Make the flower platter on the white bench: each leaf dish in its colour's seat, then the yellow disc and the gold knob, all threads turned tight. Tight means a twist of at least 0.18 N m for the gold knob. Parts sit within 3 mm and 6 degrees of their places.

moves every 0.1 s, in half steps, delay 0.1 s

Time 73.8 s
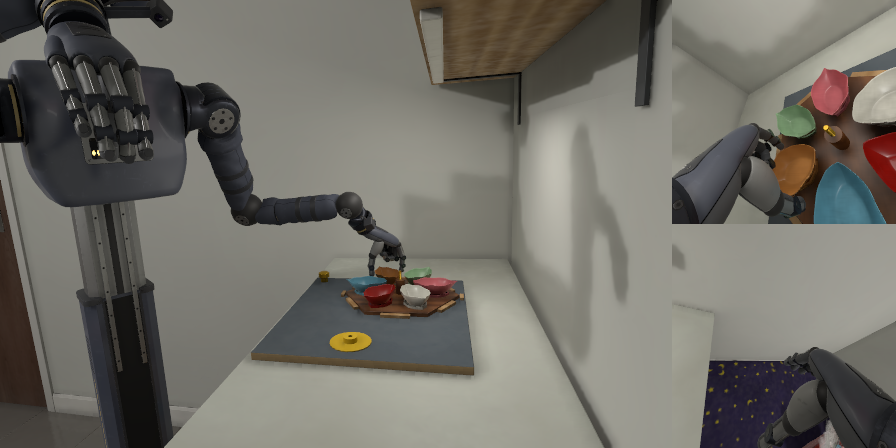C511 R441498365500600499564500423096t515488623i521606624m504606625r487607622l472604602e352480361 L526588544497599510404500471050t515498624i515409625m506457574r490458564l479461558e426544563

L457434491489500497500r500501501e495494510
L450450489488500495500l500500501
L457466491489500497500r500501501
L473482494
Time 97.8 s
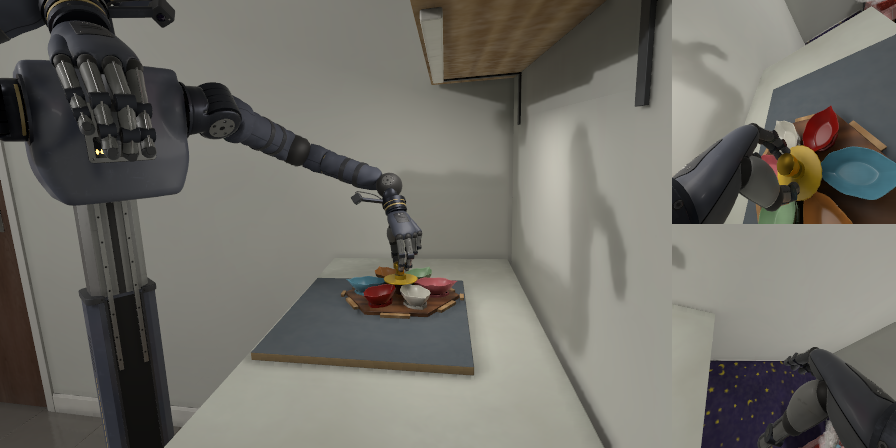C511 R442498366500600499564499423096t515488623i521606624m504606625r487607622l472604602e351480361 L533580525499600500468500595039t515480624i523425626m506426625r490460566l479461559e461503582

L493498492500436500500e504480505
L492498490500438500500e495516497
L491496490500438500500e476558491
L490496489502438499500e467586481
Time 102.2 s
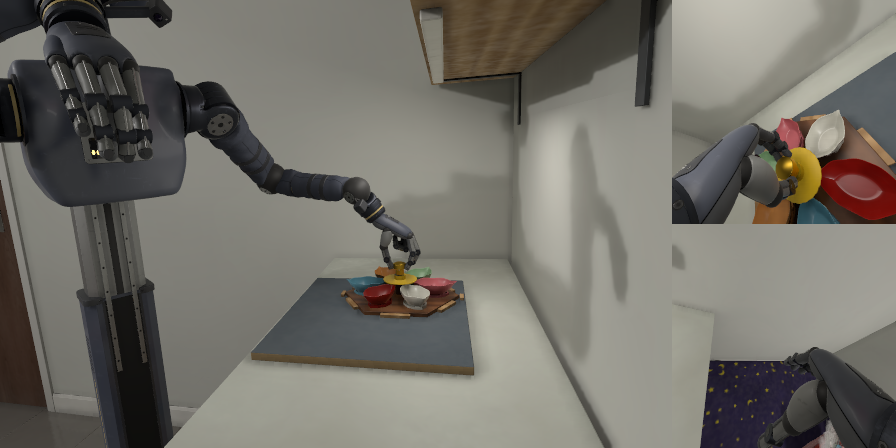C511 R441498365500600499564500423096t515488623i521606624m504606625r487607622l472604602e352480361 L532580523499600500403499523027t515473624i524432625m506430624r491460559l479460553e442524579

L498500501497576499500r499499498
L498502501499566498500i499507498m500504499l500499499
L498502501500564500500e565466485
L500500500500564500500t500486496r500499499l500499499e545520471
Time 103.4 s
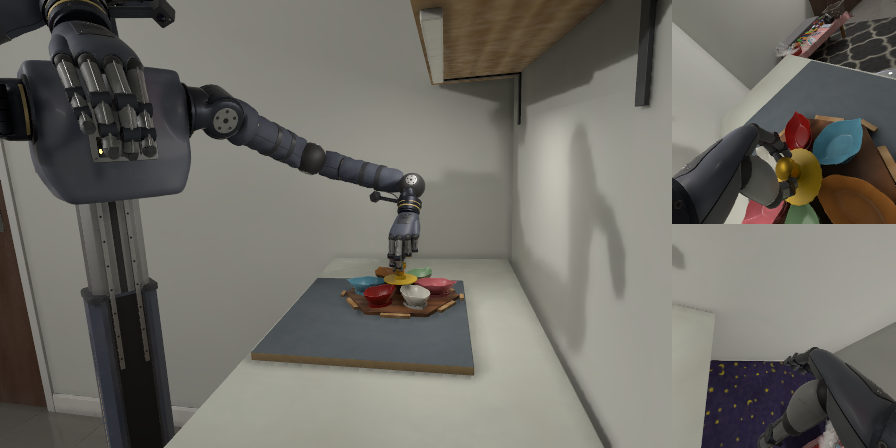C511 R442497367500600499564499423096t515488623i521606624m504606625r487607622l472604602e350481361 L533580524500600499545501589026t515473624i524433625m506431624r490457556l478458551e472509571

L488498495502596499500
L490498495502592499500e555520411
L487498494504582499500e546518420
L487498494504562499500e531518435
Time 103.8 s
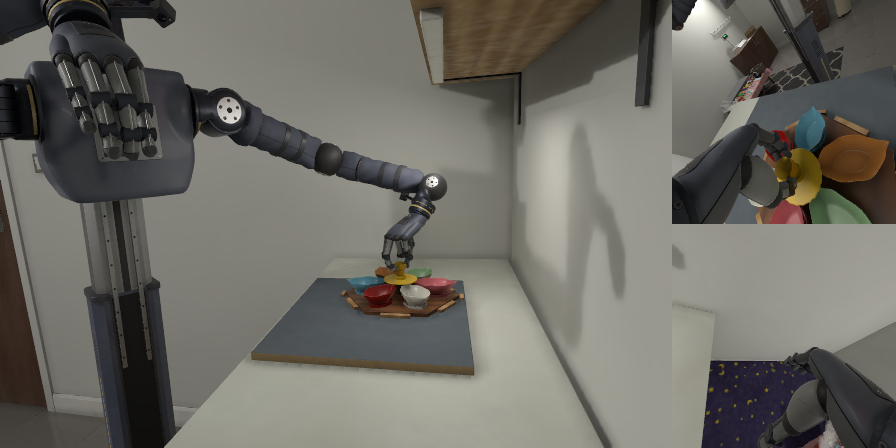C511 R442497367499600499564499423096t515488623i521606624m504606625r487607622l472604602e348482360 L533580524499600498588501548026t514473623i524433625m506431624r490457556l478458551e483509559

L487498494502540499500
L488498495502520499500t501486497i499506499
L488500495
hold
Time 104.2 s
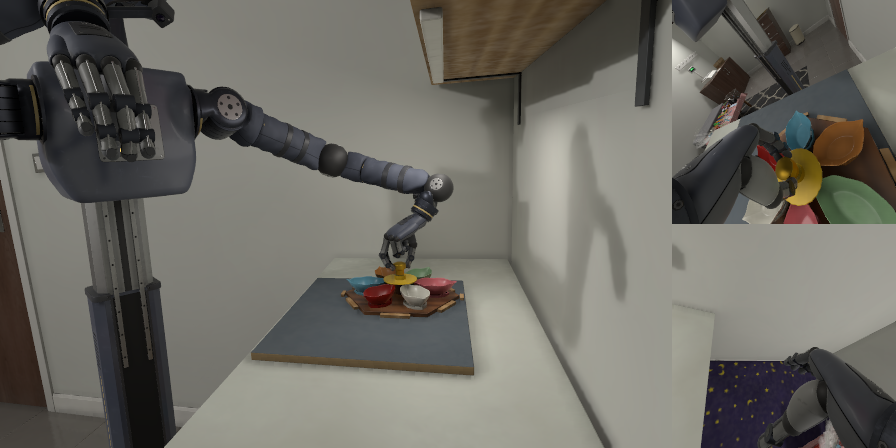C511 R441498366500600499564499423096t515488623i521606624m504606625r487607622l472604602e347482360 L533580524499600499598501517027t515474624i524433625m506431624r490457556l478458551e487509554

hold
L489498497t500489498i500504499m500502499
Lt500496500i500501500m500501500
L489496497t500501500i500499500m500499500
L489496497502498499500t500502500i500498500m500498500
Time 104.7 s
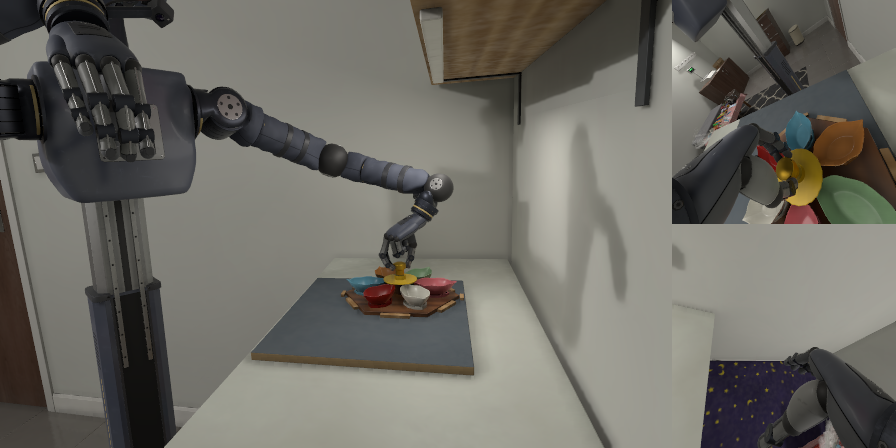C511 R441498366500600499564499423096t515488623i521606624m504606625r487607622l472604602e347482360 L533580523499600499598501517027t515474624i524433625m506431624r490457556l478458551e487509553

L491496497502490499500t500503499i500496500m500496500
L491496499501478497500m500497500
L492498501499458498500m500499500
L491496505499438498500t499500500
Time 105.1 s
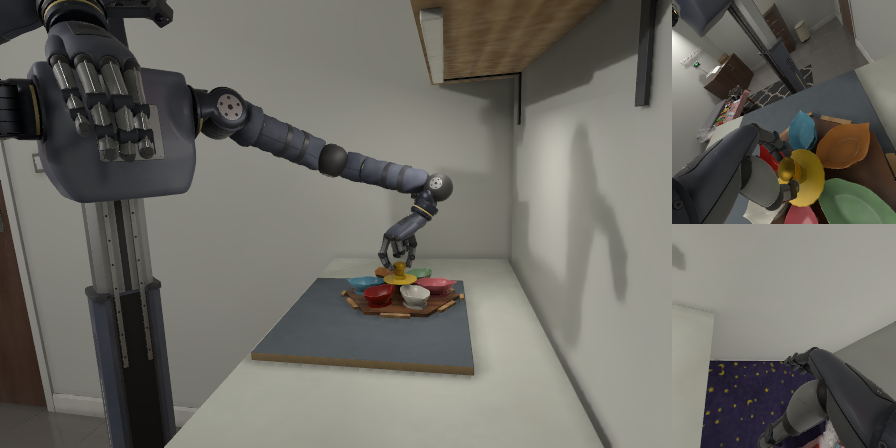C511 R441498365500600499564499423096t515488623i521606624m504606625r487607622l472604602e346482360 L533580523499600500597501525035t515478624i524429625m506428625r490457556l478458551e486509554

L492498507502422499500t499500500
L492498509502412499500
L491498511499410498500t501498500
L491498511499412498500
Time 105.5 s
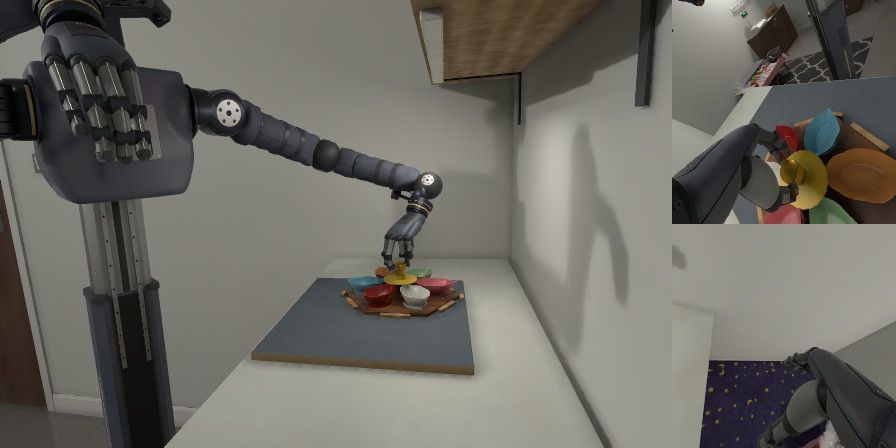C511 R441498365500600499564500423096t515488623i521606624m504606625r487607622l472604602e347482360 L532580522499600500577501564037t513481624i524429625m506428624r490457556l478458551e481506564

L490500509500410500500t503496500
L490502509500402500500
L492502509499398498500t503496500
L494500506497402499500t502496500e450504533
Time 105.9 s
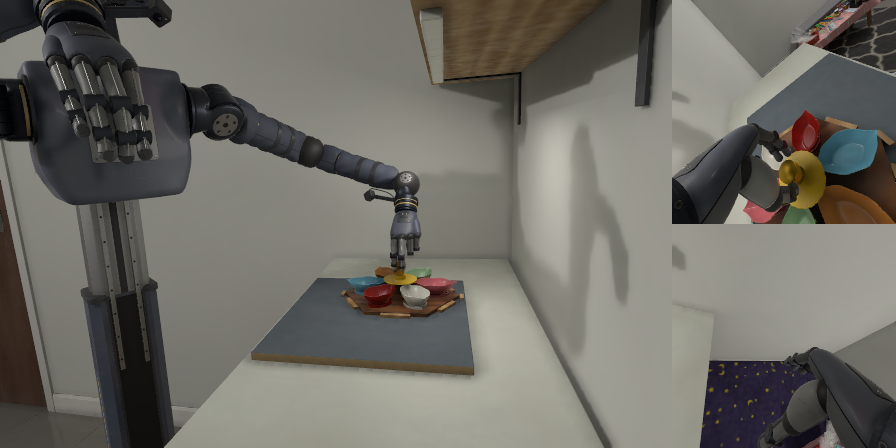C511 R441498365500600499564500423096t515488623i521606624m504606625r487607622l472604602e349481361 L533579522499600501512499599037t514480624i524429625m506428624r490457556l478458551e468505577

L495500504499408498500t501498500
L494502500500416500500t500500499e479494513
L494500496500424500500t499502500i500498500m500499500r500502504l500501503e475526502
L494498496500428500500t499503501e467564490
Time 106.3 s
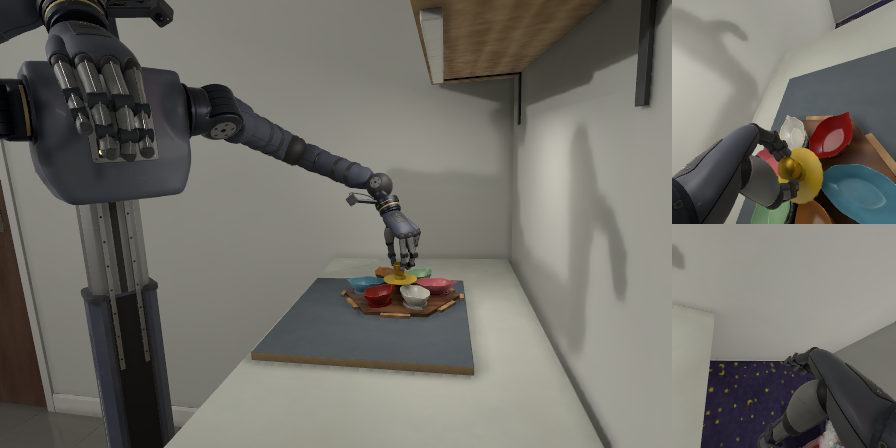C511 R441498366500600499564499423096t515488623i521606624m504606625r487607622l472604602e350481361 L533580523499600501447499585033t516477624i524429625m506428624r490457556l478458551e456502585

L492498494500426500500m500499501r500502507l501502506e465582478
L492498494500420500500r500500504l500501503e472586465
L494498494502416499500r500500504
L496500493502406499500l500500502
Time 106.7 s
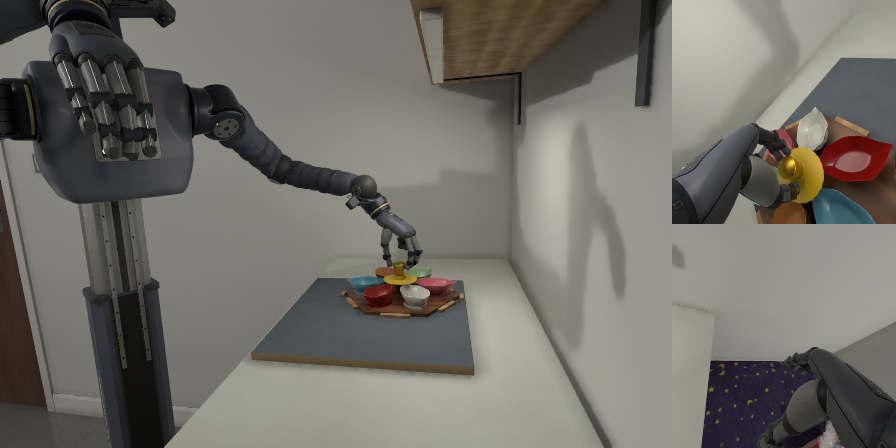C511 R442497367500600499564499423096t515488623i521606624m504606625r487607622l472604602e349482361 L533580524499600499410500545038t515480625i524427625m506427625r490459562l478460556e445518582

L495500491502398499500r500500502
L495500491503394501500r500500502
L496500493503394501500l501500502
L494500494504394501500r500501501e554552400
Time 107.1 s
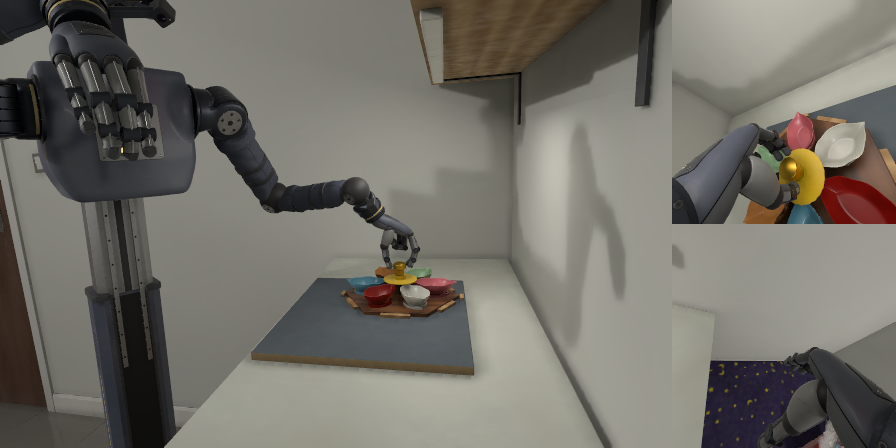C511 R442498367500600499564499423096t515488623i521606624m504606625r487607622l472604602e347482360 L533579524500600498404500474038t515480625i524427625m506427625r490459565l478460558e443538566

L494500494505398503500e559536403
L495502497503412503500l500501501e556522413
L496502501501430504500
L496504506501452502500
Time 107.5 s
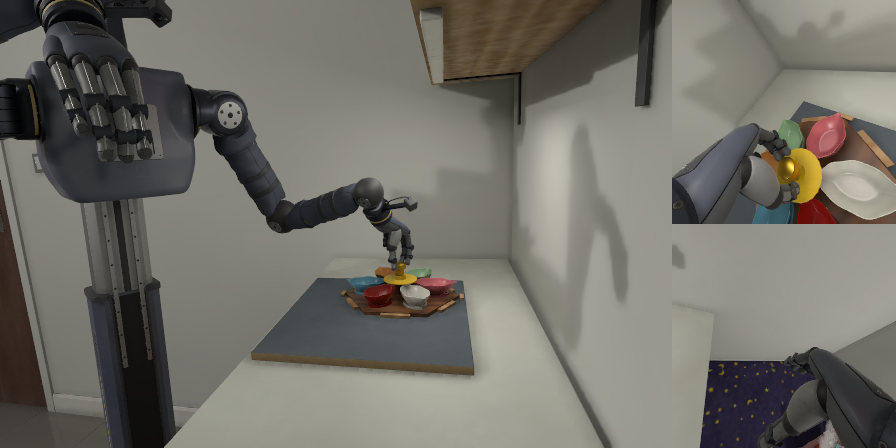C511 R441498365500600499564500423096t515488623i521606624m504606625r487607622l472604602e347482360 L533579522501600499446500416038t515480625i524427625m506426626r490460566l479461559e451548546

L499504509501472502500
L498506513501488502500i499501500
Lm500504499
Li499503499m500506498
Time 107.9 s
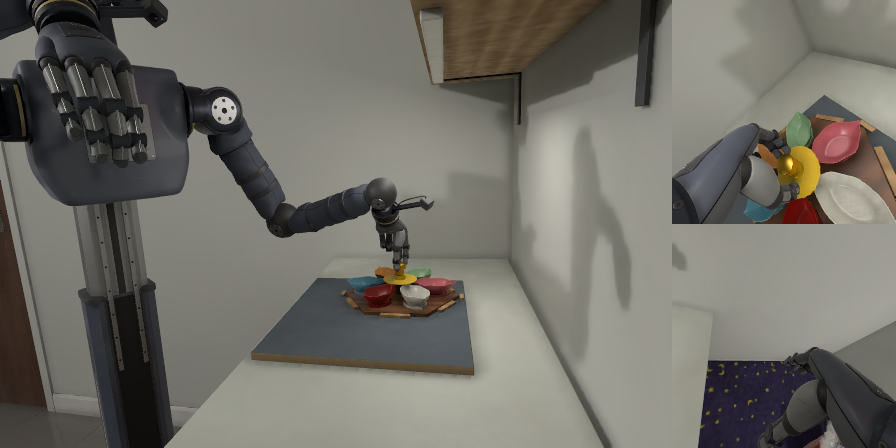C511 R441499363500600500564500423096t515488623i521606624m504606625r487607622l472604602e350481361 L533578520501600500468500405042t515480625i525424626m506422626r490460566l479461560e454549540

Li499504499m500507498
Lt500494500i499502500m500503499
Lm500499500
L496502501t500494499i500499500
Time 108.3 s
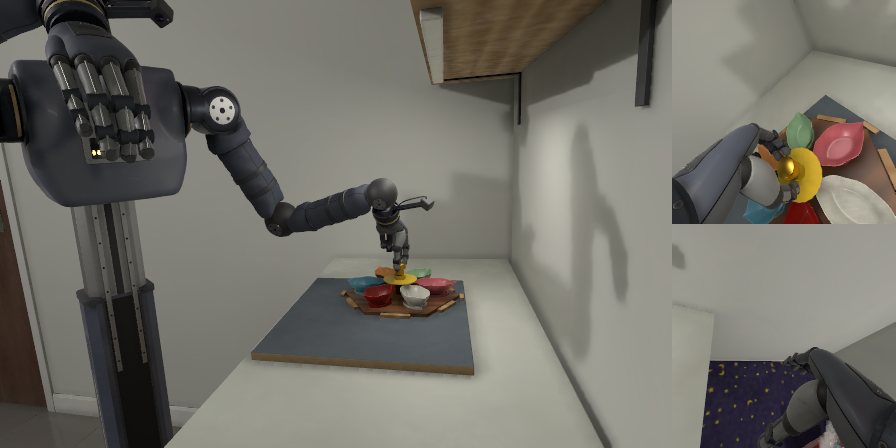C511 R442498366500600499564499423096t515488623i521606624m504606625r487607622l472604602e352480361 L533579523500600500468500405037t515479625i523427625m506427625r490460566l479461560e453549541

L495502497t500498499i500501500m500501500
L495504497t500494498i500503499m500504499r500500499l500500499
Lt501489498i500506499m500506499r500500497l501500497
L497504503500502500500t501487497i500507499m500506499
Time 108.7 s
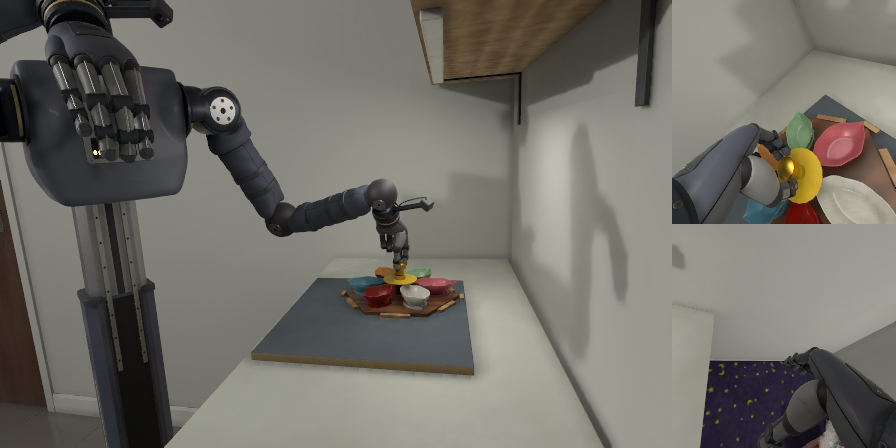C511 R441498365500600499564500423096t515488623i521606624m504606625r487607622l472604602e352480361 L533580522500600500468500405032t515474624i523427625m506427625r490460566l479461560e453549541

L497504505500512500500r500500497l501499497
L498504507500526500500t501489497i499507499m500507498r500500497l501499497
L497504505498546501500r500500497
L497502505498568501500m500505499r500500497l500500498e490480554
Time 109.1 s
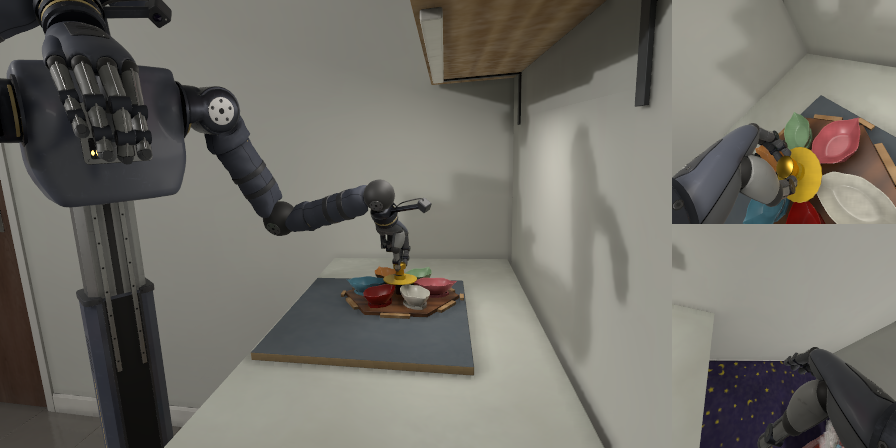C511 R441498365500600499564500423096t515488623i521606624m504606625r487607622l472604602e352480361 L533580522500600500459500409027t515472624i524430625m506429625r490460562l479460556e452548543

L497504503500588500500t501487497m500504499r500500497l500500498
L497504503499600498500e482452586
L497504505497606499500r500499498l500499498
L499504504498608501500
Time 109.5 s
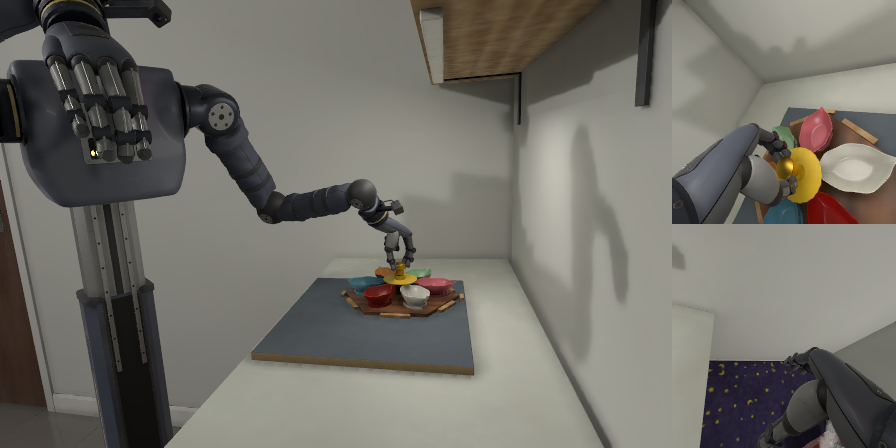C511 R441498365500600499564500423096t515488623i521606624m504606625r487607622l472604602e352480361 L533580522499600501421500439027t515472624i523430625m506430624r491460559l479460553e444541561

L499504503499610498500
L499504503499606498500t500486496r499499499l500499499
L498504501497594499500
L500504500498586501500
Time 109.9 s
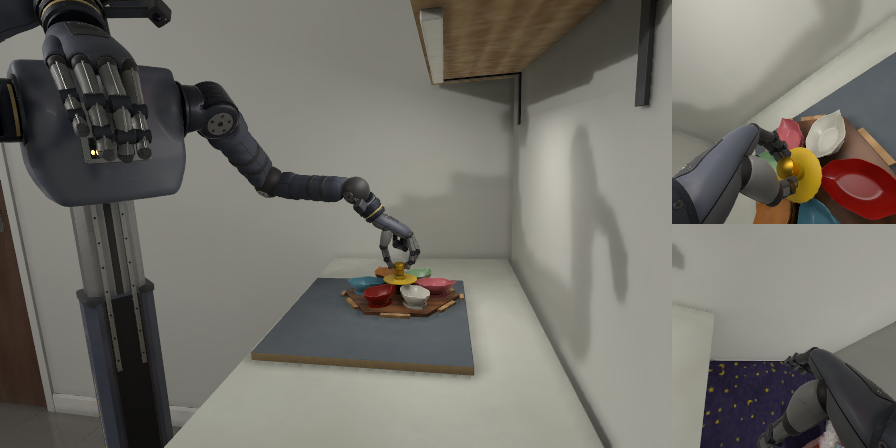C511 R441498365500600499564499423096t515488623i521606624m504606625r487607622l472604602e352480361 L532580523500600501401499513027t516472624i523430625m506430624r491459557l479459552e442524579

L500504500498580501500t500487497r500498499
L500504500497574499500
L500502500497570499500e556494478
L499504498500574500500e549530463
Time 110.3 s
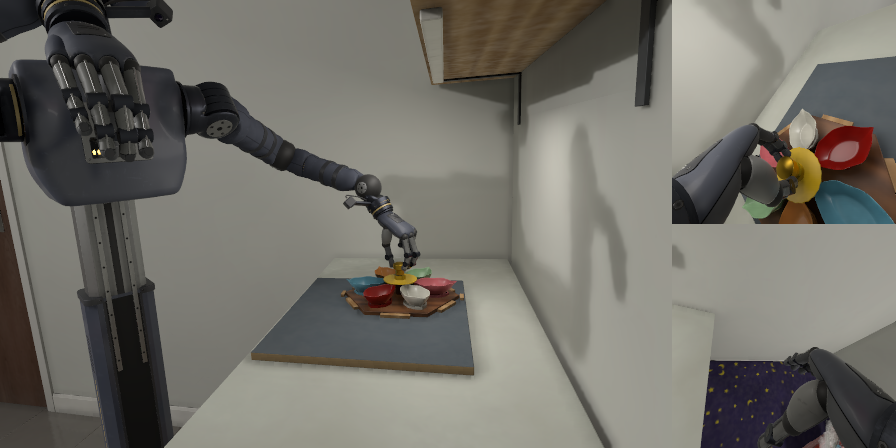C511 R441498366500600499564499423096t515488623i521606624m504606625r487607622l472604602e352480361 L532580523499600500431499572027t516473624i523430625m506430624r490457556l478458551e451506586

L498504494500584500500
L496502493498594501500
L494504494498602501500
L492502494498606501500
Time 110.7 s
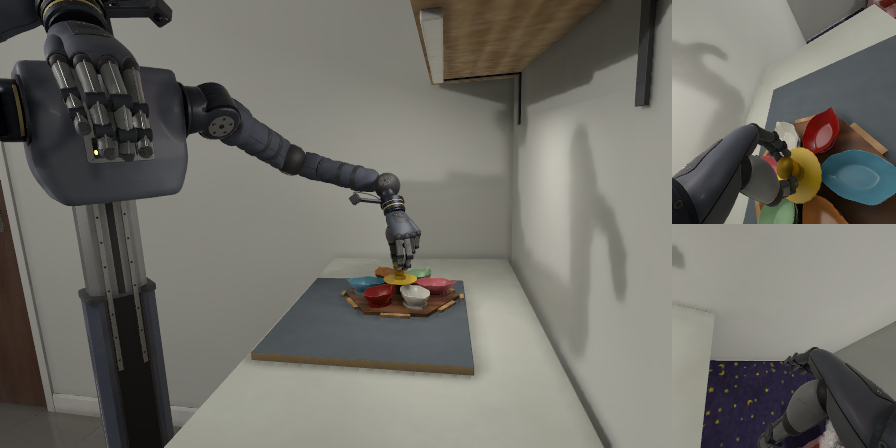C511 R441498366500600499564499423096t515488623i521606624m504606625r487607622l472604602e351481361 L533580523500600501483499599027t516473624i523430625m506430624r490457556l478459551e459511580

L490500495498602501500t498487496i500504499m500502500
L488500495500596500500
L488500495502596499500
L487498494502598499500
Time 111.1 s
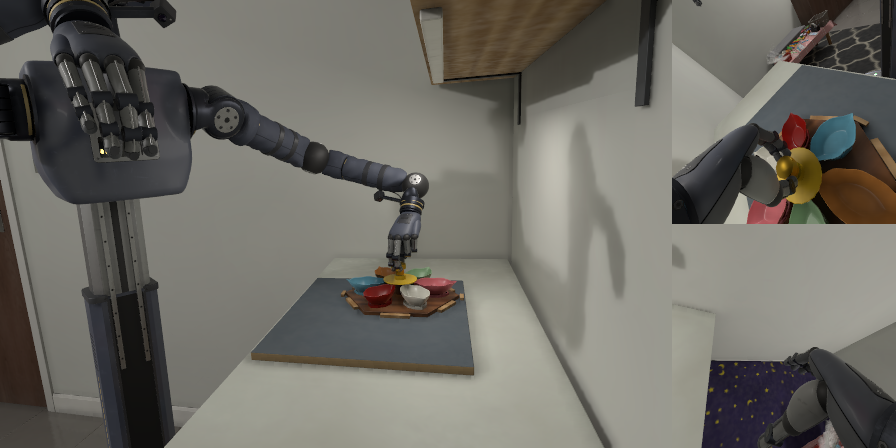C511 R442497367500600499564499423096t515488623i521606624m504606625r487607622l472604602e350481361 L533580524500600499553501585027t515472624i524430625m506430624r490457556l478459551e476508568

L487498492502592499500i499505499m500505499e555520411
L487498492502582499500e544518421
L487498492502562499500
L485498492502542499500
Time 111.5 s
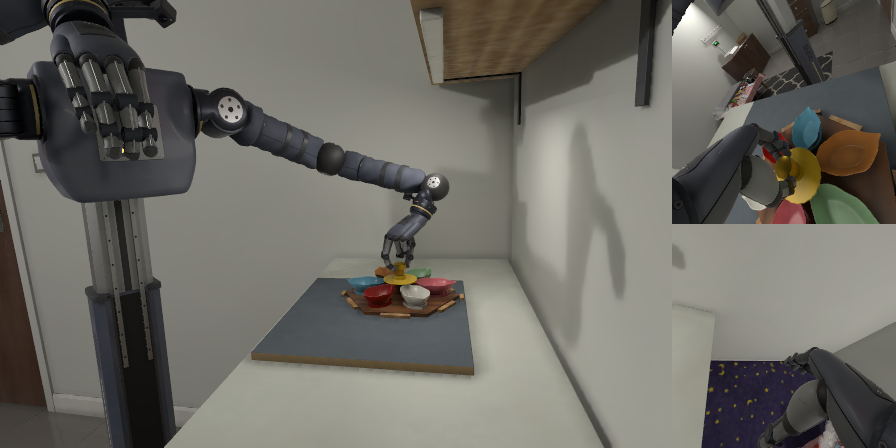C511 R442498367499600499564499423096t515488623i521606624m504606625r487607622l472604602e347482360 L533580524500600499591501541027t514472623i524430625m506429625r490457556l478459551e485508556

L485498494500524500500
L486498496500510500500
hold
hold
